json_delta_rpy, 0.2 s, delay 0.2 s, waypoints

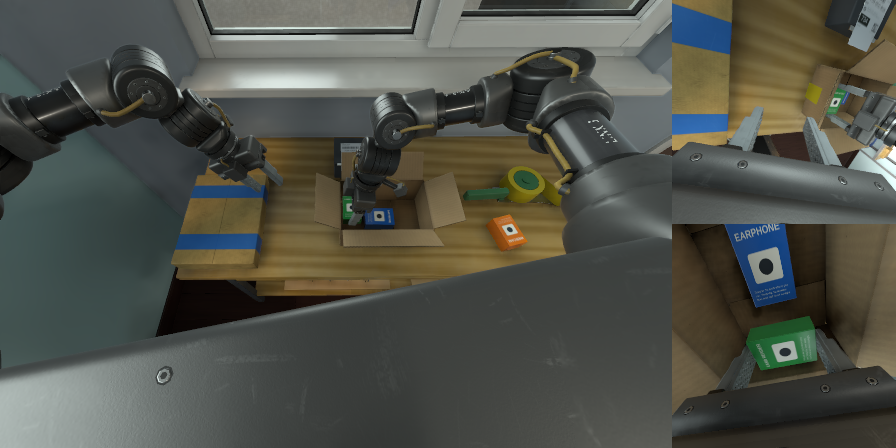R 459 -127 83, 3 20 -98, -98 18 0, 74. L 506 79 190, -7 -42 -91, -16 -89 42, 54. Base. Camera 113 -12 689, 45 -9 -89, -19 -98 0

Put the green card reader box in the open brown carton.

{"right": {"position": {"x": 0.2, "y": -1.0, "z": -49.4}, "rotation": {"roll": 0.4, "pitch": -0.3, "yaw": 0.0}, "grip": 0.65}, "left": {"position": {"x": -0.2, "y": -0.2, "z": 0.1}}}
